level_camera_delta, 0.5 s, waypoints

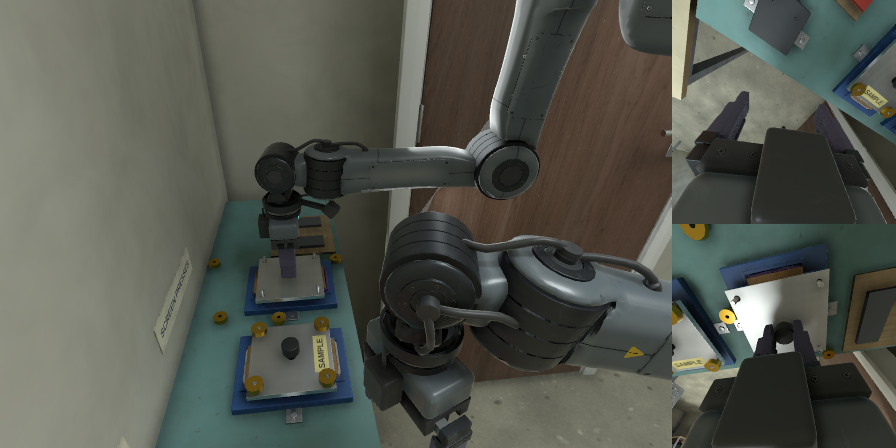R -96 457 582, 0 100 0, -11 0 99, 27. L 70 388 223, 0 100 0, -47 0 88, 94. Base. Camera 517, 0 53 85, 100 1 0

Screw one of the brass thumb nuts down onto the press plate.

R500494500500500500515 L500500500 B500500500
